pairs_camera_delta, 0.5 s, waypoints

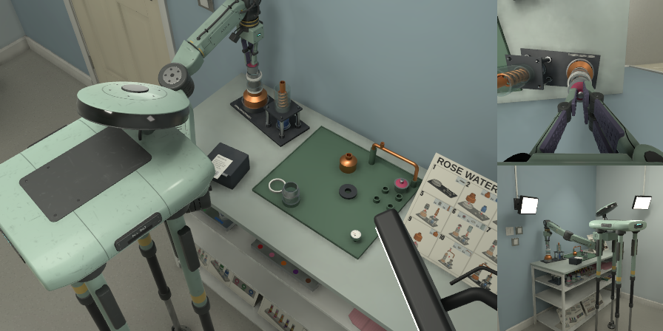R 12 -375 1961, 6 67 74, -68 -52 52, 9. Base. Camera 1442, -7 -66 -75

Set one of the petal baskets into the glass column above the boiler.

position x=+3 y=+1 z=+2 rotation rx=+0.0 ry=+0.1 rz=-0.1 grip=-9 | base forward=+0 left=+0 turn_left=+0.0
